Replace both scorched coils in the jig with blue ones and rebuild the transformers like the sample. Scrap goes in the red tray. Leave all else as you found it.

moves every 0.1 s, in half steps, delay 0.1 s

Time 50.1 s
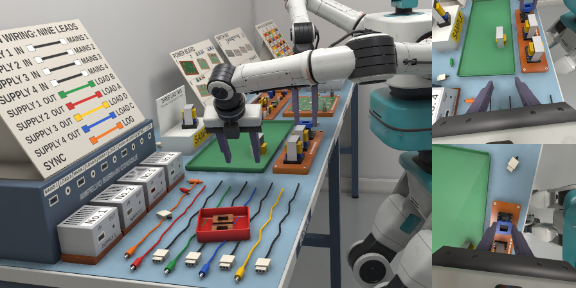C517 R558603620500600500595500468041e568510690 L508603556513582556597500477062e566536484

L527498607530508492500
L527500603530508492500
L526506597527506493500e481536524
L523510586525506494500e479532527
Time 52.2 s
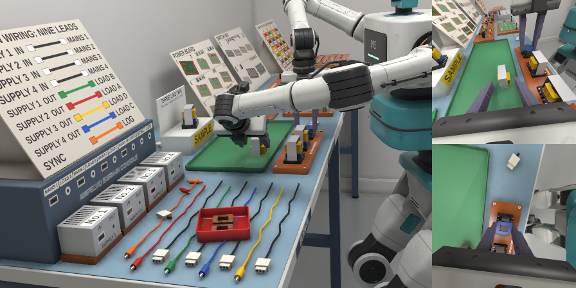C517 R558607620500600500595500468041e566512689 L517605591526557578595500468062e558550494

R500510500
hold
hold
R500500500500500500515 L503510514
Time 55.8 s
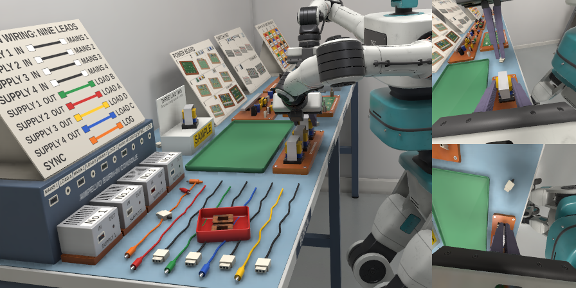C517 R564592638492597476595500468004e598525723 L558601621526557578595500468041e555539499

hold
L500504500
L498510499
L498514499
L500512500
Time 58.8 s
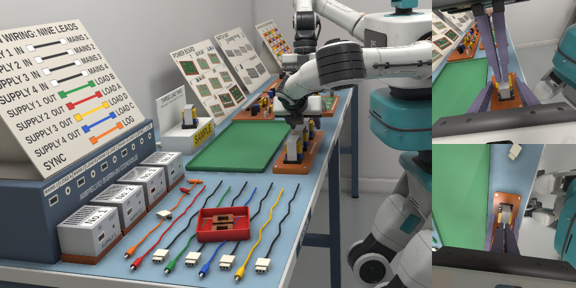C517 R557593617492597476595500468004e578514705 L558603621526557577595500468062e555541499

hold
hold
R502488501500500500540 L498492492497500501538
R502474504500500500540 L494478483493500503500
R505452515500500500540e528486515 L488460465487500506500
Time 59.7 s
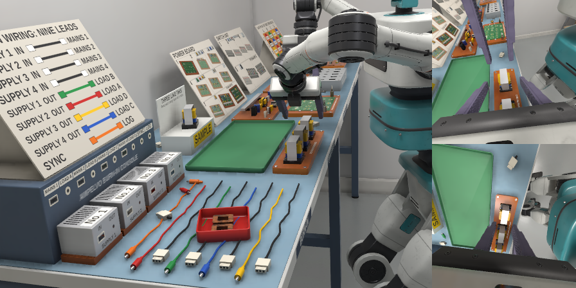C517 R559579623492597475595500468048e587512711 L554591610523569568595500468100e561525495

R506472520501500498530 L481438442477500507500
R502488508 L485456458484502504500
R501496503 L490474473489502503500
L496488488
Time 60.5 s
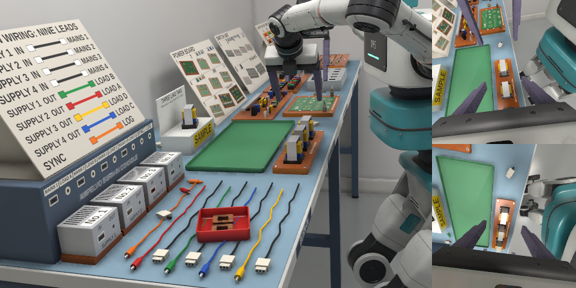C517 R560572628492597475595500468100e592513715 L550577596519582554595500468100e569513492

hold
hold
hold
hold
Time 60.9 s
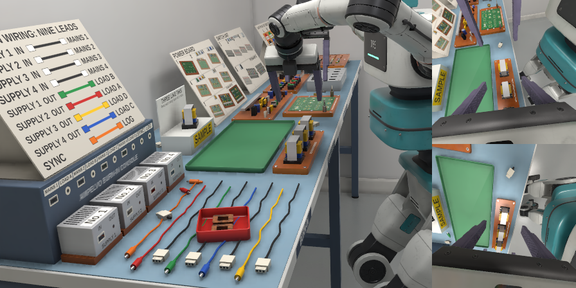C517 R560572628492597475595500468100e592513715 L550577596519582554595500468100e569513492

hold
hold
hold
hold
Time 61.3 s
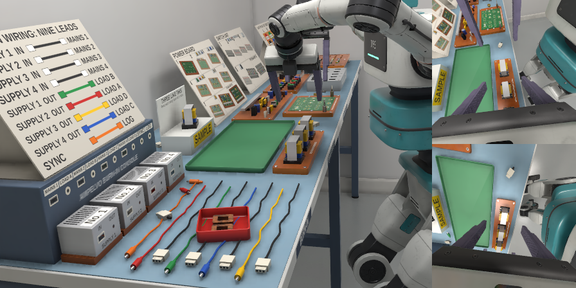C517 R560572628492597475595500468100e592513715 L550577596519582554595500468100e569513492

done
